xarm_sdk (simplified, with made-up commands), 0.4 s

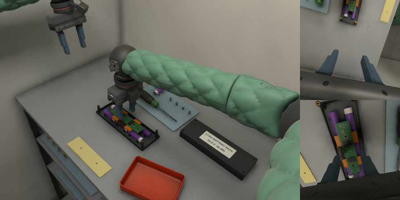R 834 -87 67, 0 0 -100, 81 -59 0, 44. L 945 108 228, -11 -17 -98, -81 59 -1, 52. Base. Camera 208 -237 698, 74 8 -67, 14 -99 4
right.set_servo_cartesian([834.2, -87.5, 66.6, -179.9, -0.2, 53.9])
right.set_gripper_position(338)
left.set_servo_cartesian([945.3, 107.7, 228.5, -179.6, -11.5, -126.0])
left.set_gripper_position(405)
base.move(0.0, 0.0, 0.0)

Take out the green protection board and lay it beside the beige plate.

right.set_servo_cartesian([833.8, -86.9, 39.8, -180.1, 0.2, 54.4])
left.set_servo_cartesian([945.3, 107.9, 228.4, -179.6, -11.5, -126.0])
